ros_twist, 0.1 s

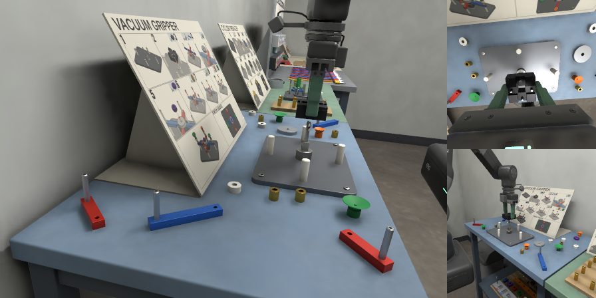R 444 73 121, 0 0 -100, 8 -100 0, 56. Camera 426 703 257, 27 -89 -36, -95 -31 5

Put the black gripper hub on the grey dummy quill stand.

twist: {linear: {x: -0.004, y: 0.000, z: -0.051}, angular: {x: 0.00, y: 0.00, z: 0.00}}
gripper: {position: 0.047}
